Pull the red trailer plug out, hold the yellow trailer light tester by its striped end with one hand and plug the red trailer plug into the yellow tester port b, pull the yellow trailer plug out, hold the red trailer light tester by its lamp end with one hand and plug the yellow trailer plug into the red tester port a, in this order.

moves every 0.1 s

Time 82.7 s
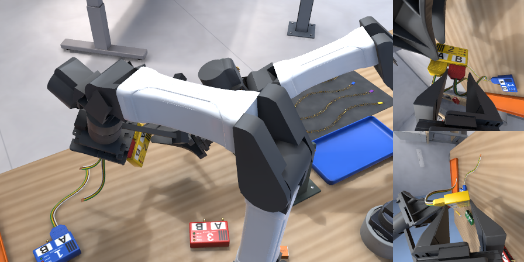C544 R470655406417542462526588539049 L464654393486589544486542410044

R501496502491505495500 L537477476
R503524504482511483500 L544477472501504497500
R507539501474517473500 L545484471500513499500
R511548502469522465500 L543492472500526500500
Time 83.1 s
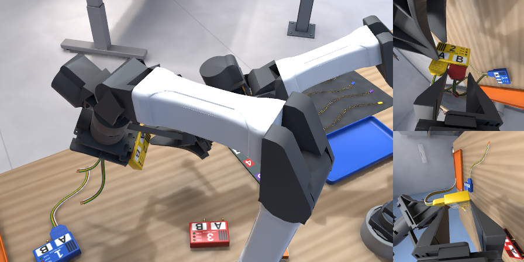C544 R470651402419539457525591534049 L465649389480587544486542410044

R515558508467527460500 L542500475499537501500
R518565515466530457500 L542507477499546501500
R521568521465533455500 L543512480501552500500
R524569527465536454500 L542515484504556499500
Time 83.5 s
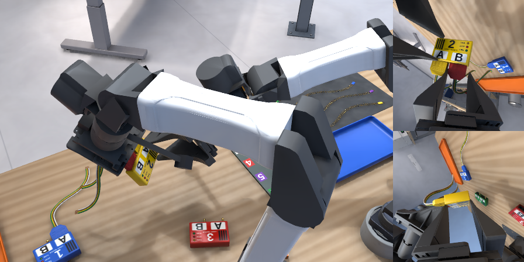C544 R473653392426545450550587504049 L465650383479587545460534415044

R526573534465540451500 L543516487506559499500
R527578540467543449500 L543517488507560499500
R529583545470545447500 L543516489509560499500
R532587548472547445500 L543515488510558500500
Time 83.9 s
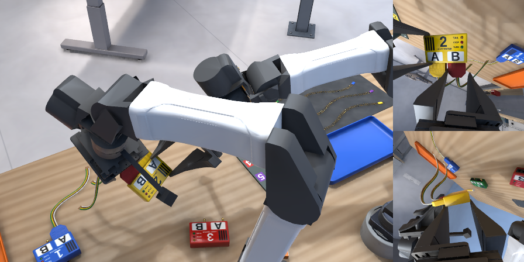C544 R479656385433549444570566472049 L466655381490585552426529439044

R536591552475548442500 L543514487511557500500
R539594555477549440500 L540514486512555502500
R539594559479551440500 L536513487514555505500
R536585561485547446461 L528515486513550507500
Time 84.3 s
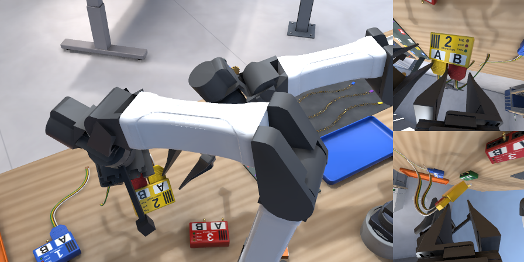C544 R483660380439552441579535449039 L470659380508580559408528474044

R531580565494539454500 L523515483509538504500
L517513480504526502500
hold
L506504486499509501500
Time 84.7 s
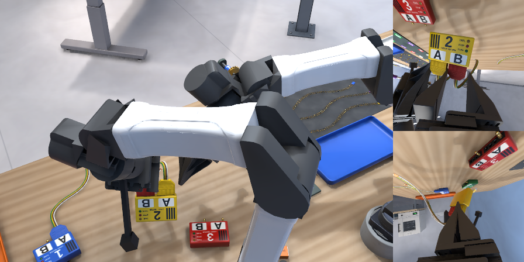C544 R488670388442563448568503427000 L475662378524575562403523510044

hold
hold
hold
hold
